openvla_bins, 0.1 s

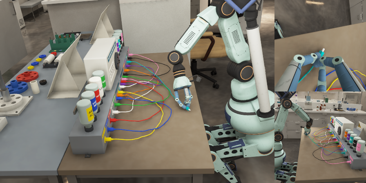R 254 71 1404, 22 97 -11, -75 10 -65, 5, tips 0 -7 145, -10 -5 127, -6 12 148. Base. Camera 767, -9 -88 -47

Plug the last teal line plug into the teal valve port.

127 123 125 128 128 131 0 128 128 128 128 128 128 128 128 128 128 128 128
